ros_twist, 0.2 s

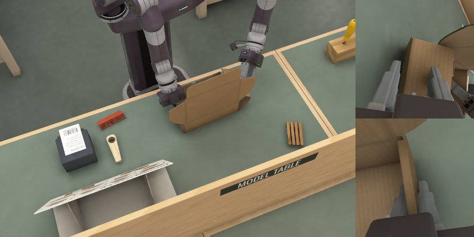R 477 -129 29, 57 -3 -82, -5 -100 0, 13. L 487 159 81, 58 -60 -55, -3 -69 72, 40. Base. Camera 1253 -465 1380, -49 21 -85, 46 89 -4

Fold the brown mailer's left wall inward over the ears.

right_twist: {linear: {x: 0.001, y: 0.002, z: 0.000}, angular: {x: 0.00, y: 0.00, z: 0.00}}
right_gripper: {position: 0.000}
left_twist: {linear: {x: 0.001, y: -0.105, z: 0.014}, angular: {x: 0.46, y: -0.01, z: 0.00}}
left_gripper: {position: 0.040}
cmd_vel: {linear: {x: 0.000, y: 0.000}, angular: {z: 0.00}}
